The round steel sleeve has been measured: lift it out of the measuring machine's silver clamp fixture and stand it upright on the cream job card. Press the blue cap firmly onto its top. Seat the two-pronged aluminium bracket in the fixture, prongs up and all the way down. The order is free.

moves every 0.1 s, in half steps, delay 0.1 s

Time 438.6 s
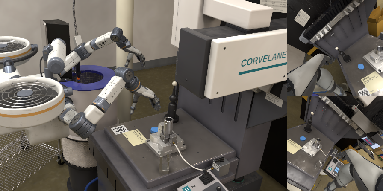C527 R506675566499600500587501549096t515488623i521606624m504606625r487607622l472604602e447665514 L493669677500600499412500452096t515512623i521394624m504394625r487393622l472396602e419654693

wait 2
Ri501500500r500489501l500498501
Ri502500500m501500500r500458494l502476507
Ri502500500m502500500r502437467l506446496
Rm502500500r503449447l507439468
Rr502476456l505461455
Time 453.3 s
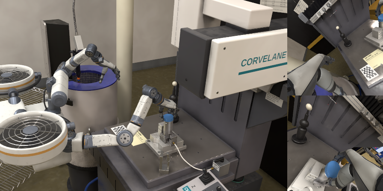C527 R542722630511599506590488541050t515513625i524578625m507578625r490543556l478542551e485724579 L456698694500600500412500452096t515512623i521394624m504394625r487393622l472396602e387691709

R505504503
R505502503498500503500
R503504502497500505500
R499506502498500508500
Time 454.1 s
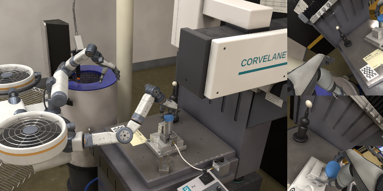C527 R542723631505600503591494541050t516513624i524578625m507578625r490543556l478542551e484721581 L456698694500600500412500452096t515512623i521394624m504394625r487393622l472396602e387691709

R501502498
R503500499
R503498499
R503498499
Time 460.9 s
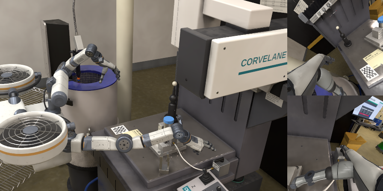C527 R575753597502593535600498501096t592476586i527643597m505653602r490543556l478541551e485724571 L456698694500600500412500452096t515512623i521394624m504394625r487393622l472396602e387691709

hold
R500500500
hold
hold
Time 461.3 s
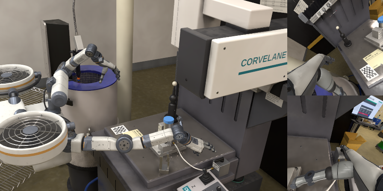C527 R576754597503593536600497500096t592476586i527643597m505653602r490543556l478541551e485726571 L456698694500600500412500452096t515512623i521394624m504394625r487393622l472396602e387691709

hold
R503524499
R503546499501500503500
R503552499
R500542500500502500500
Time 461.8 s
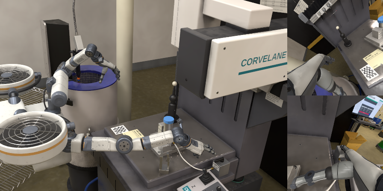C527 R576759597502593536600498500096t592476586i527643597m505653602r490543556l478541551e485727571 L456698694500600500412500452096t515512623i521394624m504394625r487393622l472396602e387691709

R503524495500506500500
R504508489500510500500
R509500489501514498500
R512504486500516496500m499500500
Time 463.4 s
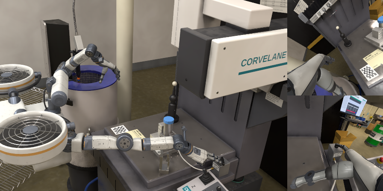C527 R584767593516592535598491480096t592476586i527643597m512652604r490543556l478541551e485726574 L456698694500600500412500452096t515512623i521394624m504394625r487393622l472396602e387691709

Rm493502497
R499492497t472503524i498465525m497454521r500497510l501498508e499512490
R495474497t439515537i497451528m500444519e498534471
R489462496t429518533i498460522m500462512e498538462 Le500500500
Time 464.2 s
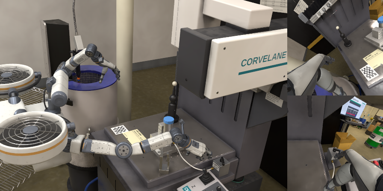C527 R580753592515593534598491483091t516493624i524595625m506602625r490540566l479539559e485731566 L456698694500600500412500452096t515512623i521394624m504394625r487393622l472396602e387691709

R465400497483472502500t500502499m500496500
R465404501483472502500t500508501i500495500m500494500r500500499
R460408514483472502500t500501500i500501500m500498500r500499500
R452414528483472502500i500501500r500500501
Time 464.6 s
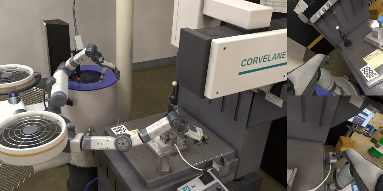C527 R571730591508597524599491505076t515502625i524592625m506594625r490540566l479539559e484715568 L456698694500600500412500452096t515512623i521394624m504394625r487393622l472396602e387691709

R447432548483474502500m500501500r500500501
R444452567483474502500
R445472581483472502500
R446486589483472502500
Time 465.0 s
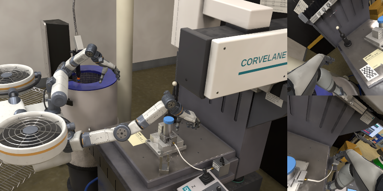C527 R559716603503599512596494526080t515499625i524594625m506595625r490540566l479539559e483709574 L456698694500600500412500452096t515512623i521394624m504394625r487393622l472396602e387691709

R447494590486476501500
R446498591487480499500
R450510584493488501500
R455528576e504532521
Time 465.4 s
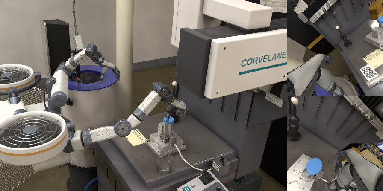C527 R549715620502600502591497542080t515499625i524594625m506595625r490540566l479539559e483710581 L456698694500600500412500452096t515512623i521394624m504394625r487393622l472396602e387691709

R471552548e511550501
R489568515499500502500e512558484
R500564500e509552484
R503546499e503538486
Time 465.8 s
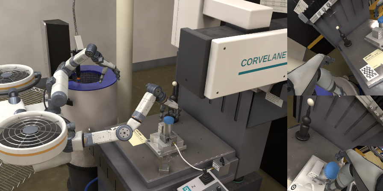C527 R542725631501600500590499543080t515499625i524594625m506595625r490540566l479539559e484720582 L456698694500600500412500452096t515512623i521394624m504394625r487393622l472396602e387691709

R500526500
R500510500
hold
hold
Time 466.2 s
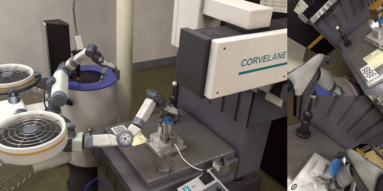C527 R542732631501600501590499543080t515499625i524594625m506595625r490540566l479539559e485725580 L456698694500600500412500452096t515512623i521394624m504394625r487393622l472396602e387691709

Rt500503500i500497500m500496500
Rt500511500i500488500m500488500
Rt500511500i500488500m500488500
Rt500511500i500489500m500488500
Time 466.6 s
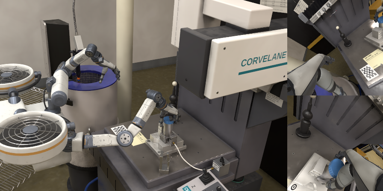C527 R542732631501600501590499543062t515508625i524584625m506585625r490540566l479539559e485725580 L456698694500600500412500452096t515512623i521394624m504394625r487393622l472396602e387691709

Rt500510500i500488500m500488500
Rt500510500i500488500m500488500
Rt500509500i500495500m500495500
Rt500501499m500499499
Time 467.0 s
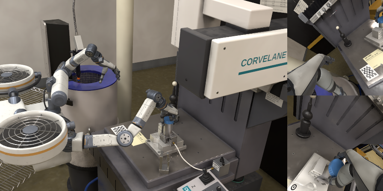C527 R543732631501600501590499543044t515515625i524574626m506575626r490540566l479539559e485725580 L456698694500600500412500452096t515512623i521394624m504394625r487393622l472396602e387691709

Rt501514497i499493498m500493497r500500498l500500499
Rt502525494i498486497m500487496r500500497l500500497
Rt502530492i498484496m499485495
Rt502531492i498483496m499483495r500500497
Ri498483496r500500497l501501498
Rl501501498
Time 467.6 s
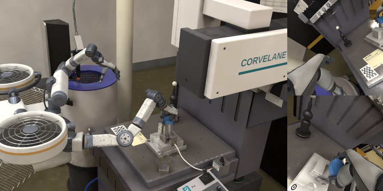C527 R542732631501600501590499543041t516517624i524573625m506574625r490540563l479540556e485725580 L456698694500600500412500452096t515512623i521394624m504394625r487393622l472396602e387691709

Rr500500497l501501498
Rl500500498
R499488497r500501497l500500498
R499474497
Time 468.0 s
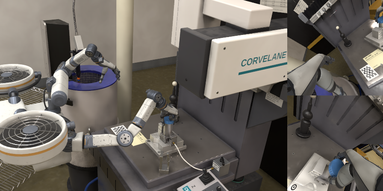C527 R543732630500600500590500543041t515517624i524573625m506574625r490540559l479540553e485725581 L456698694500600500412500452096t515512623i521394624m504394625r487393622l472396602e387691709

R500450500t502532491r500501498l500501498
R496428503
R483414509
R468418516501498498500t502531492r500501499
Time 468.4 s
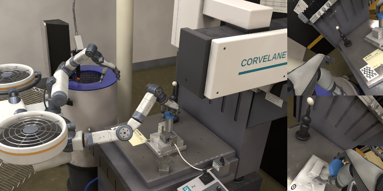C527 R542722631500600500590499543041t515517624i524573625m506574625r490541557l478541551e484718583 L456698694500600500412500452096t515512623i521394624m504394625r487393622l472396602e387691709

R444442530501494498500
R422476541501492498500
R414496546500492500500t502529492i499485496m500485495r499501499
R412500547500492500500e499516513
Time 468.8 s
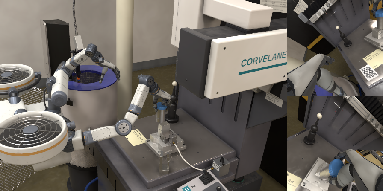C527 R527713639502600501588498548041t515517624i524573625m506574625r490542556l478541551e483715588 L457698694500600500412500452096t515512623i521394624m504394625r487393622l472396602e387691709

R412502547500490500500e499504506
R413508545500490500500t502529493i498486497e499502497
R419522542502490501500t502528493e502502488
R428538538501492503500e505502480
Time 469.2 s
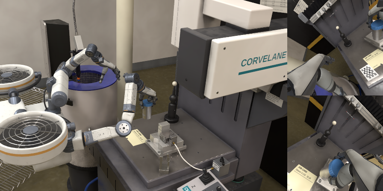C527 R510715648503600501584497554041t515517624i524573625m506574625r490542556l478542551e483716588 L456698694500600500412500452096t515512623i521394624m504394625r487393622l472396602e387691709

R441560531499492502500e507508476
R457576524499490502500e508524473
R474586513501492503500e509542471
R487586507e508550474
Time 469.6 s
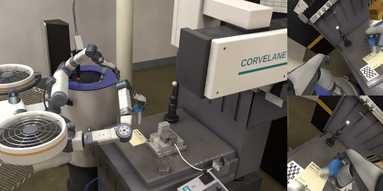C527 R499730655502600501580498559041t515517624i524573625m506574625r490542556l478542551e484719584 L456698694500600500412500452096t515512623i521394624m504394625r487393622l472396602e387691709

R494582503e503548479
R497570501t502527494m500486496
R500550500
R501532498
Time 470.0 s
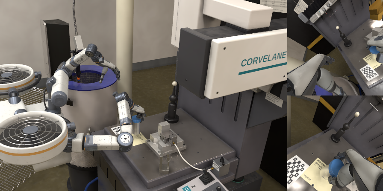C527 R498750655501600501580498560042t515517624i524572625m506574626r490542556l478542551e485731578 L456698694500600500412500452096t515512623i521394624m504394625r487393622l472396602e387691709

R500518500
R498510499
R498504499t502526494i498487497
R500502500
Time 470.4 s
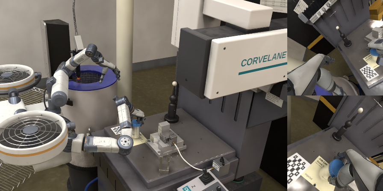C527 R498754655501600501580498560042t515517625i524572626m506574626r490542556l478542551e485734577 L456698694500600500412500452096t515512623i521394624m504394625r487393622l472396602e387691709

R500500500
R500500500t502527494m500486495
hold
hold
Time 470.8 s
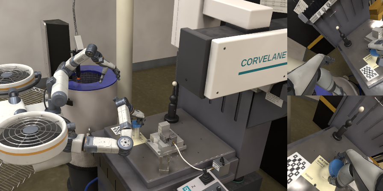C527 R498755655501600501580498560042t515517625i524572625m506574626r490542556l478542551e485734577 L456698694500600500412500452096t515512623i521394624m504394625r487393622l472396602e387691709

hold
hold
R498494499
R498492499
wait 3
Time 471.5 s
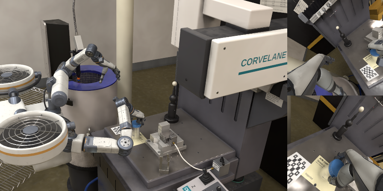C527 R498755655501600501580498560042t515517625i524572625m506574626r490542556l478542551e485734577 L456698694500600500412500452096t515512623i521394624m504394625r487393622l472396602e387691709

R498496499
R498498499
R498502499
R500504500
R500506500
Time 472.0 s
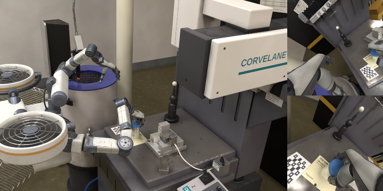C527 R498755655501600502580498560042t515517625i524572625m506574626r490542556l478542551e485735577 L456698694500600500412500452096t515512623i521394624m504394625r487393622l472396602e387691709

R500494500
hold
hold
R498494499t502528493i498486497
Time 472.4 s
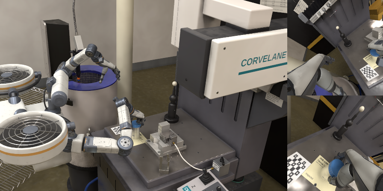C527 R498755655501600501580499560042t515516625i524572625m506573626r490542556l478542551e485734577 L456698694500600500412500452096t515512623i521394624m504394625r487393622l472396602e387691709

hold
hold
R500502500t501516497i499492498m500492497
R500504500t500501500i500499500m500499500
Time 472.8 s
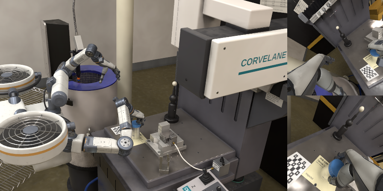C527 R498755655501600502580498560042t515516624i524572626m506574626r490542556l478542551e485735577 L456698694500600500412500452096t515512623i521394624m504394625r487393622l472396602e387691709

Rt500498500i500502500m500502500
R500504500t500496500i500504500m500504500
Rt500493500i500510500m500509500r500499502l500499502
Rt500483499i500519499m500518499r500499504
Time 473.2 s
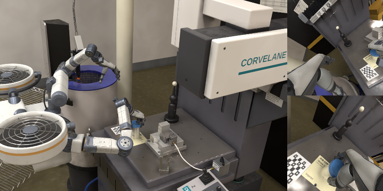C527 R498756655501600501580498560048t515513624i524576626m506577626r490542556l478542551e485735577 L456698694500600500412500452096t515512623i521394624m504394625r487393622l472396602e387691709

R498500499t500488500i500515500m500514500l500498505
R498494499t500494500r500499506l500499503
R500474500m500502500
R501452498r500499505l501500502
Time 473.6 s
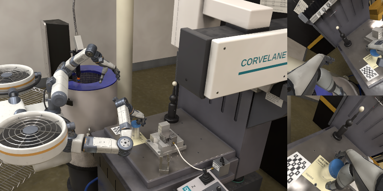C527 R497755655501600501580498560077t515500624i524592626m506592626r490541562l478540556e485735577 L456698694500600500412500452096t515512623i521394624m504394625r487393622l472396602e387691709

R505432487500502500500r500500502
R513424473500504500500r500500502
R527440448500514500500l500500502
R539468426500522500500e503474446
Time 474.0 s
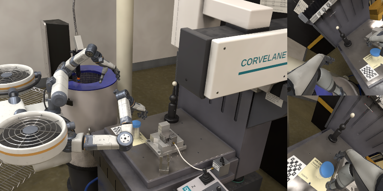C527 R501739649501600501583498555077t515501625i524592626m506592625r490540566l479539558e485726576 L456698694500600500412500452096t515512623i521394624m504394625r487393622l472396602e387691709

R545488415499524502500e500480427
R547496412500526500500l501500501e496488429
R545500413500526500500e493500439
R546498411499526502500e490502440
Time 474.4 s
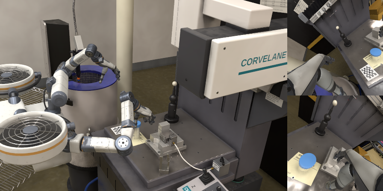C527 R509738632501600501591498540077t515501625i524592626m506592625r490540566l479539559e485724564 L456698694500600500412500452096t515512623i521394624m504394625r487393622l472396602e387691709

R546500411499526502500e488504443
R546498414500526500500e486498448
R547498412498526499500
R546498414497526501500
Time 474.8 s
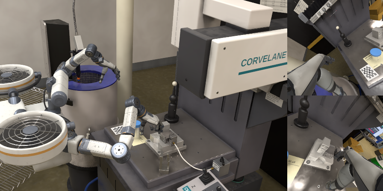C527 R519737613501600501598499522077t515501625i524592626m506592625r490540566l479539559e482724551 L456698694500600500412500452096t515512623i521394624m504394625r487393622l472396602e387691709

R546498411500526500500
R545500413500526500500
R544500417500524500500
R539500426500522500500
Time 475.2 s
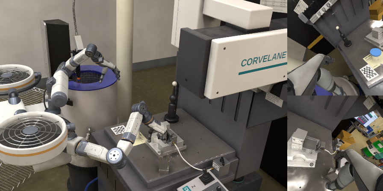C527 R529737593500600501600500502077t515501625i524592626m506592625r490540566l479539559e478725541 L456698694500600500412500452096t515512623i521394624m504394625r487393622l472396602e387692709

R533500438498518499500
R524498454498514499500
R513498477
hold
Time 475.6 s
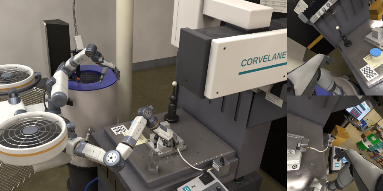C527 R535737581500600501599500490077t515501625i524592626m506592625r490540566l479539559e475725537 L456698694500600500412500452096t515512623i521394624m504394625r487393622l472396602e387692709

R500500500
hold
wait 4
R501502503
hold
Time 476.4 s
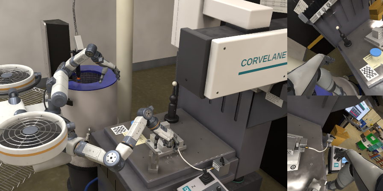C527 R535737581501600500599499490077t515501625i524592626m506592625r490540566l479539559e475725537 L456698694500600500412500452096t515512623i521394624m504394625r487393622l472396602e388692709

R500500500
hold
R496500500500502500500
R476502502499504502500
R454506504499504502500
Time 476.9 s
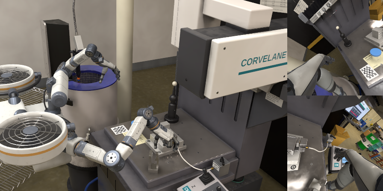C527 R535737581501600500599499489077t515501625i524592626m506592625r490540566l479539559e475725537 L456698694500600500412500452096t515512623i521394624m504394625r487393622l472396602e387692709

R439518507500504500500e482500471
R436534508499504502500
R459554504
R486566501
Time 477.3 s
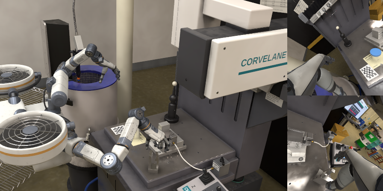C527 R523741582501600500599499486077t515501625i524592626m506592625r490540566l479539559e472726532 L456698694500600500412500452096t515512623i521394624m504394625r487393622l472396602e387691709

R498556499502500501500
R500540500
R500520500
hold
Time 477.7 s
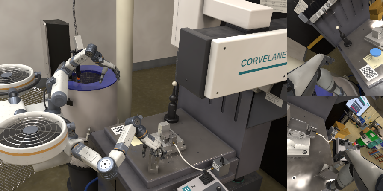C527 R521753583500600500599500486077t515501625i524592626m506592625r490540566l479539559e469729528 L456698694500600500412500452096t515512623i521394624m504394625r487393622l472396602e387691709

hold
hold
Rt500511500i500489500m500488500
hold
Rt500511500i500490500m500488500
